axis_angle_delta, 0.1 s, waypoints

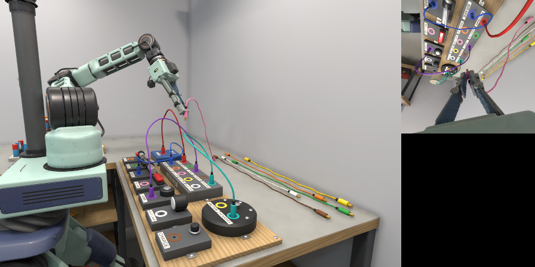R 362 95 252, 28 -52 -81, 76 63 -14, 11. Base. Camera 86 -690 309, 40 90 -17, 92 -40 1

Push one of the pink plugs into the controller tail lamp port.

position: -2.5 0.5 -2.1; rotation: 0.40 -0.54 -0.74 7.4; gripper: 0.0
base: 0.0 0.0 0.0
